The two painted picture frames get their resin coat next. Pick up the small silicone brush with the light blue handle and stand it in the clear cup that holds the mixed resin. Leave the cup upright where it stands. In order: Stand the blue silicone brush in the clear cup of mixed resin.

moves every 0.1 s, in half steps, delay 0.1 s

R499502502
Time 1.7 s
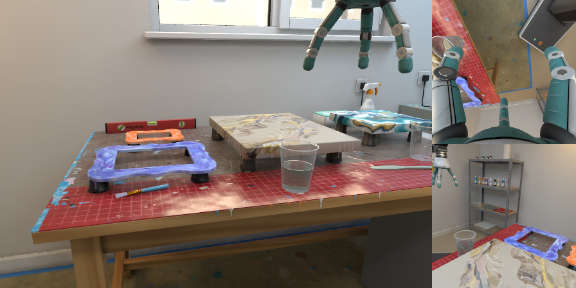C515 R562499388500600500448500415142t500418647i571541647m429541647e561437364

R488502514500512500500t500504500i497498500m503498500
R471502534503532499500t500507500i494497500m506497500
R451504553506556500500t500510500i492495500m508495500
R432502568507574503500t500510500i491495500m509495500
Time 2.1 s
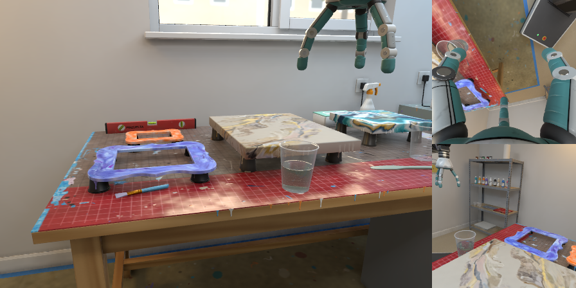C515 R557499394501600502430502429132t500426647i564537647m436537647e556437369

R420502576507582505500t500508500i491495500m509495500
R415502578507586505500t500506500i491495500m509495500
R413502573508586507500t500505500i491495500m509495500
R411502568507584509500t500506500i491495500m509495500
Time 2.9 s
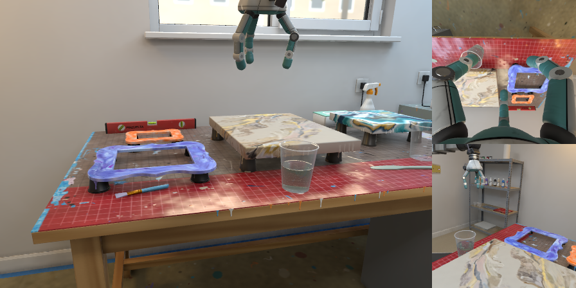C515 R519498423499599513409493541085t500445647i542524647m458524647e525437391

R401502549505578515500t500508500i490494500m510495500
R398502545504576517500t500508500i490494500m510495500
R395502542503574519500t500508500i490494500m510494500
R395500538503574519500t500509499i490494499m510494499
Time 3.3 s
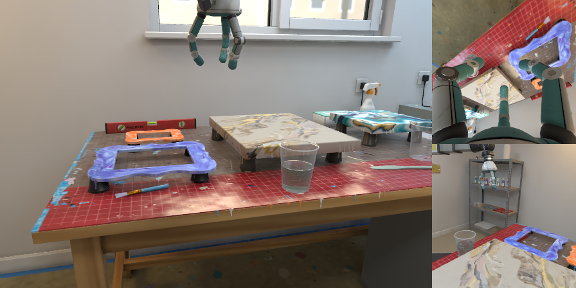C515 R497497432496598518446483582060t500455647i530517647m470518647e508437399

R393500535503574520500t500510499i495497499m505497499
R393502530500572522500t500511500i495497500m505497500
R393502526500570522500t500511500
R392502523498568521500t500505500i499500500m501499500
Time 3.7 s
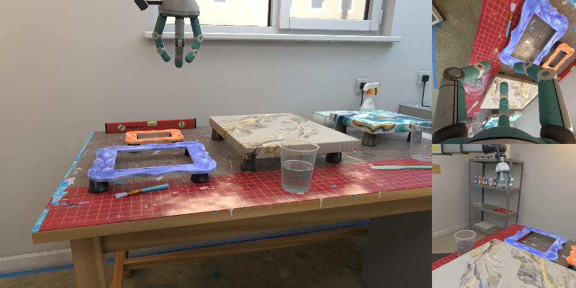C515 R474497439492597522498477597040t500469647i523513647m477513647e489438403

R390500521497568523500t500507498i489494496m511494496
R389500518497568523500t500501500i499500500m501499500
R405500512496558520500t500503501
R432502509498542516500t500505499i495497498m505497498
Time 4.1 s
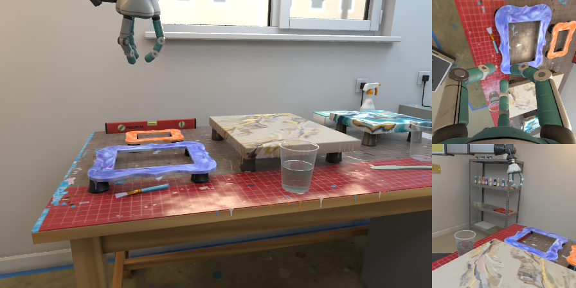C515 R452496442489596525546482587032t500473646i520512646m480511646e471437406

R463502507498524510500t500500501i502501500m498501500
R491504507t500501500i501500500m500501500
R502504505499502502500t500499501i504502502m496503502
hold
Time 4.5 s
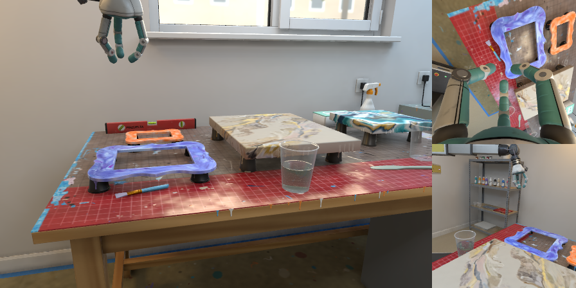C515 R447496443487596526556485581031t500475647i520511646m480512646e467437406

hold
R497506501
R499512502e498508495
R503520503e498516495
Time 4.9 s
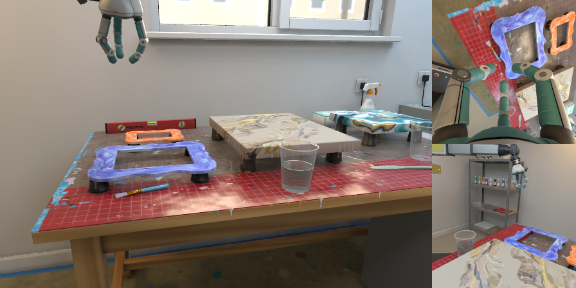C515 R446496442487596526556485582033t500475647i521512647m479513647e467438406

R503530503e498526495
R501538503e498534495
R499544502e498540495
R501550503e495542496
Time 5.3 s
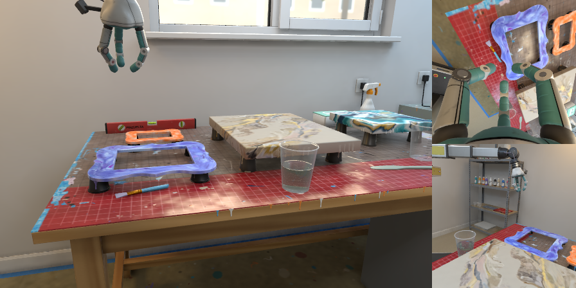C515 R447503442487596526556485582033t500475647i521512647m479513647e468445406

R501558503e494544500
R501562503e494544500
R501560503e494544498
R501560503e497544497
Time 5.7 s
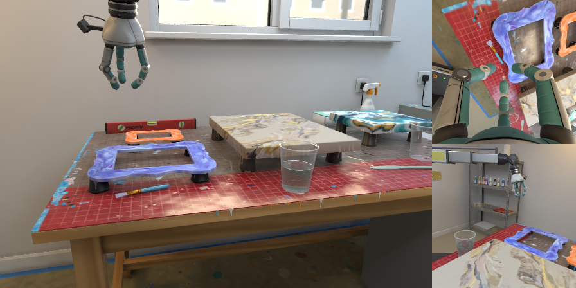C515 R447513442488596525556486582033t500475647i521512647m479513647e467455407

R501560503e497544497
R499558502e496544494
R499562502e495544496
R501560503e497544497
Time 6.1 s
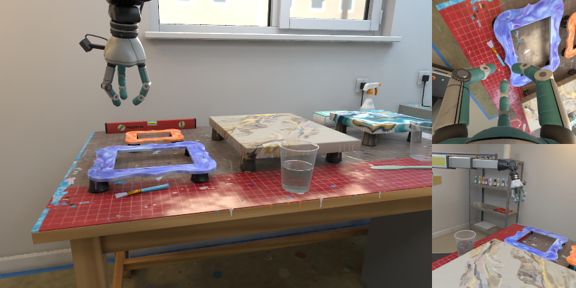C515 R447523442488596525556486582033t500475647i521512647m479513647e467465407

R501562503e497544497
R501562503e497544497
R499562502e495544496
R499558502e498544495
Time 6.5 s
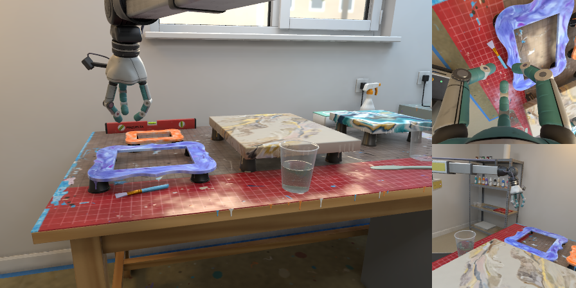C515 R447533442488596525556486582033t500475647i521512647m479513647e467475407

R501558503e498544495
R501558503e498544495
R501558503e497544497
R501562503e497544497
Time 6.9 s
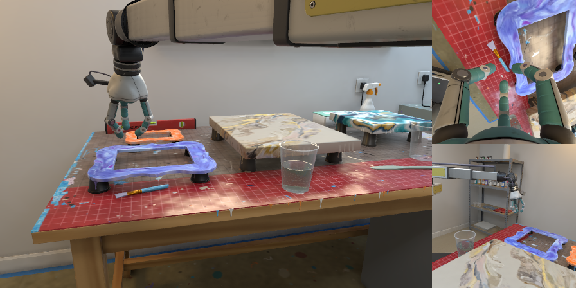C515 R447543443488596525556486582033t500475647i521512647m479513647e467485407

R501560503e497544497
R499558502e498544495
R500560500e498544495
R500560500e498544495
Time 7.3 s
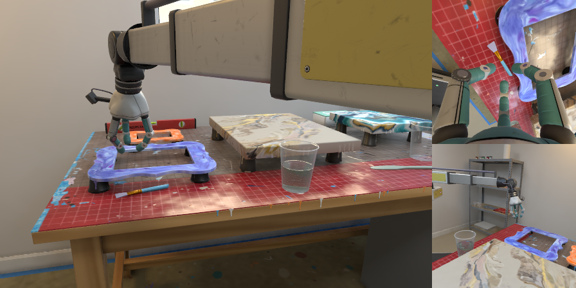C515 R447553443488596525556486582033t500475647i521512647m479513647e467495407

R501562503e497544497
R501558503e498544495
R501560503e498544495
R501560503e498544495
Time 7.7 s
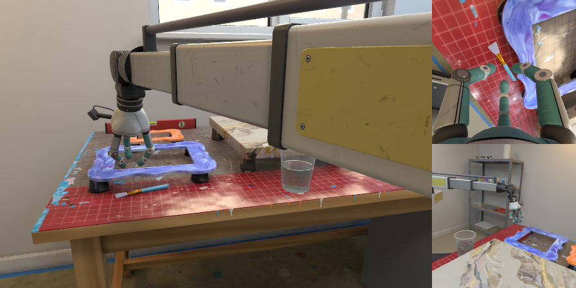C515 R447563443488596525556486582033t500475647i521512647m479513647e467505407

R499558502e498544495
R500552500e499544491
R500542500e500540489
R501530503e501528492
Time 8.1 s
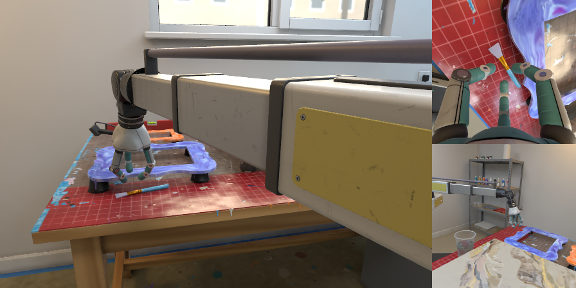C515 R446573442487596526556485582033t500475647i521512647m479513647e467514406

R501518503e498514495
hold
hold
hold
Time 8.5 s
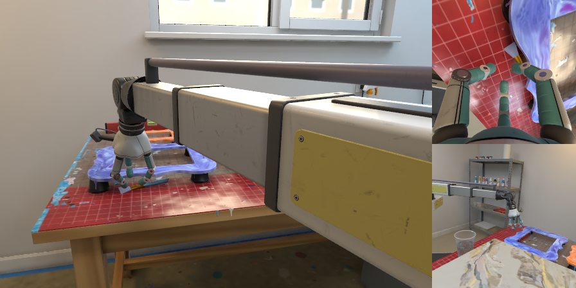C515 R447574443487596526556485582033t500475647i521512647m479513647e467516406

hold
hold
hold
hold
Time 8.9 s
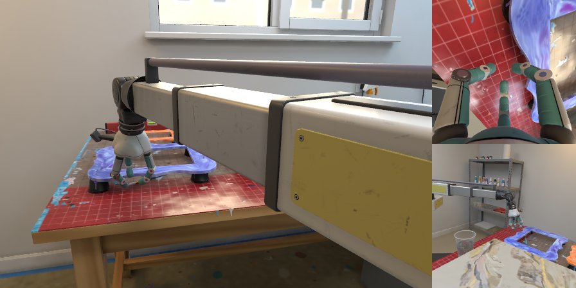C515 R447574443487596526556485582033t500475647i521512647m479513647e467516406

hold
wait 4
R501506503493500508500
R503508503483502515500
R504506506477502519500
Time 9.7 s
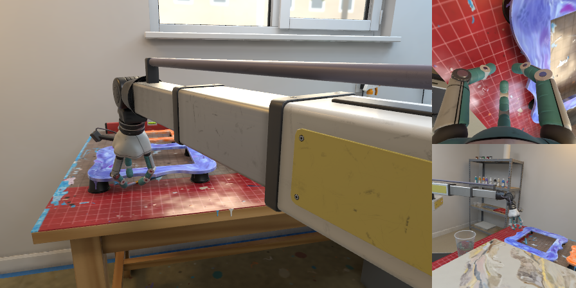C515 R446575442484596523557490582033t500475647i521512647m479513647e470516409

R503502508474502522500
R503496510471504523500
R506492513470504522500
R509488516471502523500
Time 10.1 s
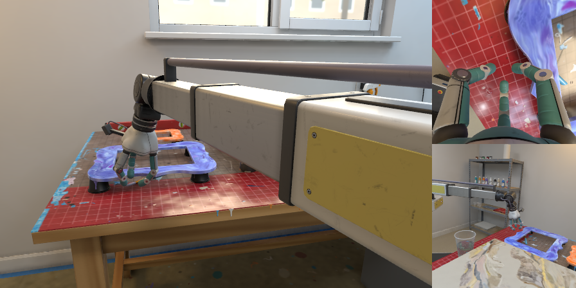C515 R447574443469595505558515580033t500475647i521512647m479513647e478516421

R510486523471502523500
R514482540471504523500
R518480557474502522500
R527482573480502518500
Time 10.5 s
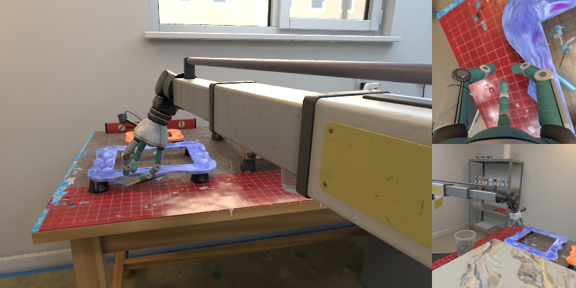C515 R449569449453587486555541573033t500475647i521512647m479513647e488516438

R530486585485502511500
R531492594491500507500
R529498594494500504500
R526502581
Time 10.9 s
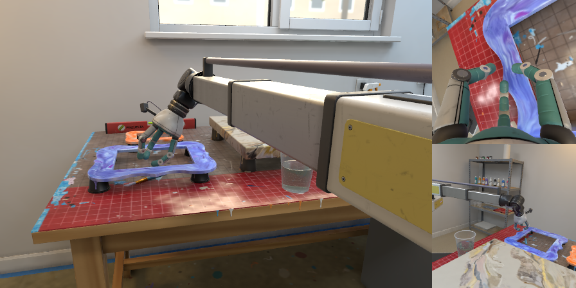C515 R455566467446582478552552568033t500475647i521512647m479513647e495516460

R516504567
R515506553
R512506539
R506506524
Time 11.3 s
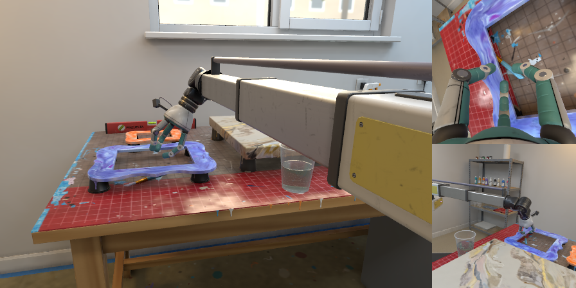C515 R460565480446581478552553567033t500475647i521512647m479513647e498516471

R502506512
R500506506
hold
hold
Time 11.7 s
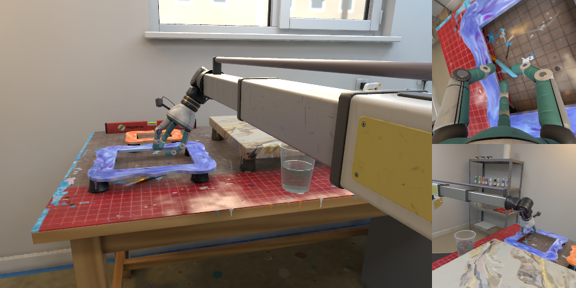C515 R460565483446581478552553567033t500475647i521512647m479513647e498516473

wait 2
R501504496496502500500
R502504494492502499500
R501504496
hold
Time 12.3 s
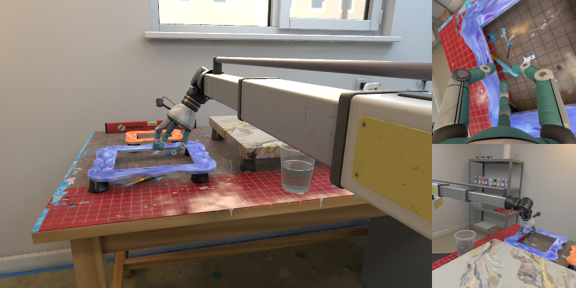C515 R461565482447581476553554565033t500475647i521512647m479513647e498516473

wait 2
R499506502
hold
R499510502
R499522502e503518497
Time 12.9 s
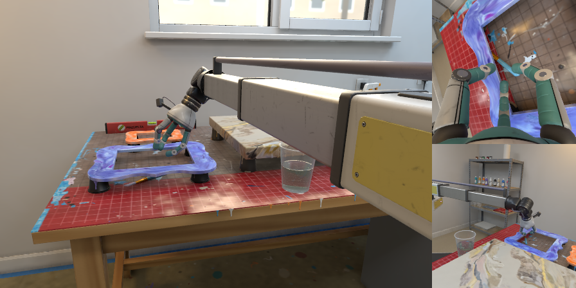C515 R461565482446581476553555565033t500475647i521512647m479513647e499516473

R499540502e503532497
R499554502e500544496
R499562502e498546495
R497562501e496546494
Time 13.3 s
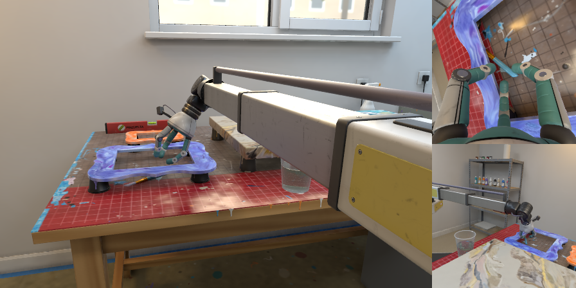C515 R461574482447581476553554565033t500475647i521512647m479513647e498525473

R497560501e498544495
R499554502e503544497
R499544502e509542499
hold
